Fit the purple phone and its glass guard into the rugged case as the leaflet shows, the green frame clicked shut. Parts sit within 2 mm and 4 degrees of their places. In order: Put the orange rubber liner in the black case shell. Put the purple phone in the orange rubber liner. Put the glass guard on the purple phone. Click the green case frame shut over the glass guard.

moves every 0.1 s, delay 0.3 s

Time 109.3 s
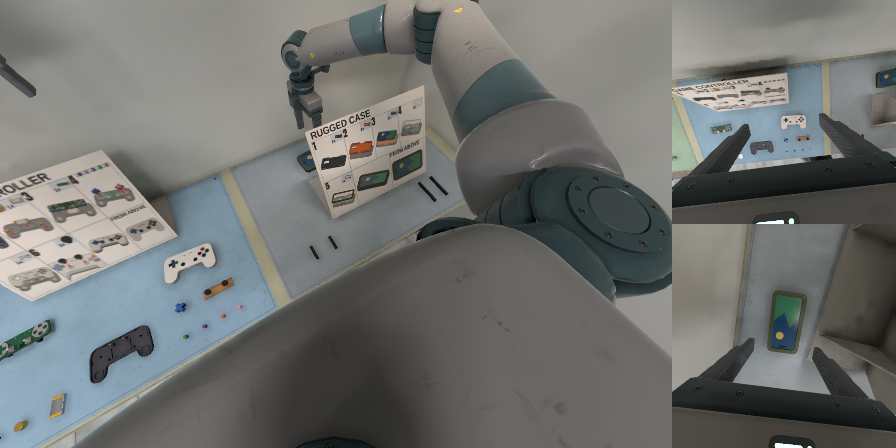C564 R477646410500600500558500418108e551550376 L357561333500600500585500553128e355529255 E468563

R476479482
R483486487500500500500
R490490491
hold
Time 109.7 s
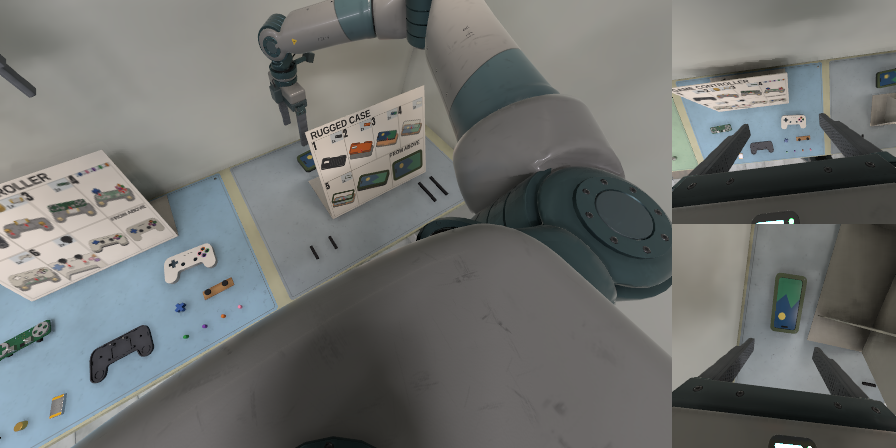C564 R466635402500600500557500418108e545544376 L357561333500600500585500553128e356529255 E468563

R499497497
hold
hold
hold
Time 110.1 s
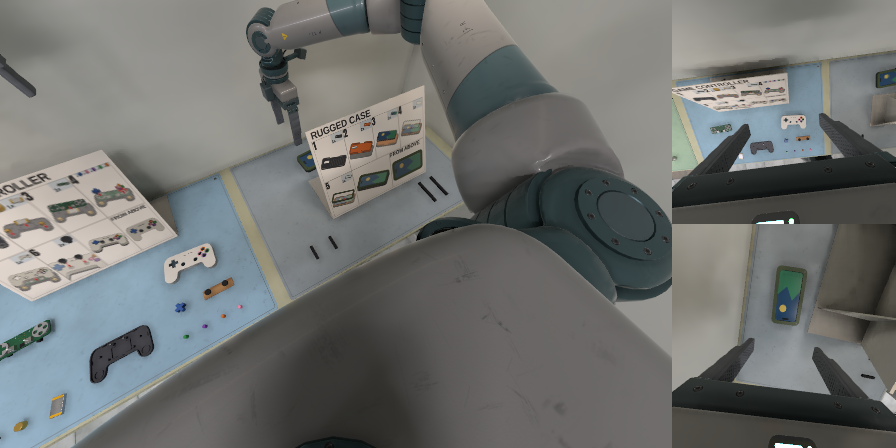C564 R463632399500600500557500418108e542541375 L357561333500600500585500553128e356529255 E468563

hold
hold
hold
hold
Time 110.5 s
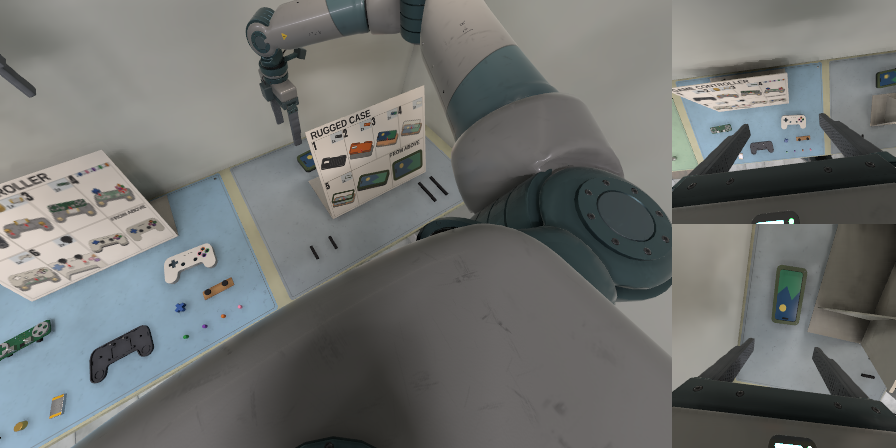C564 R462632399500600500557500418108e542541375 L357561333500600500585500553128e356529255 E468563

hold
hold
hold
hold
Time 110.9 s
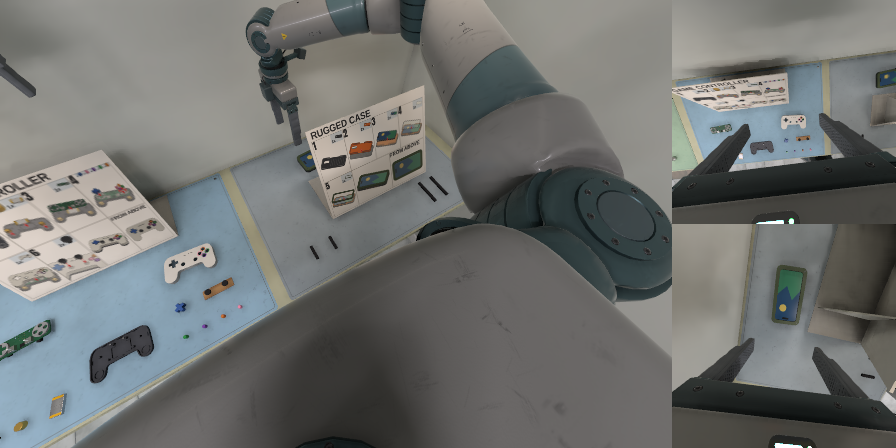C564 R462632399500600500557500418108e542541375 L357561333500600500585500553128e355529255 E468563

done
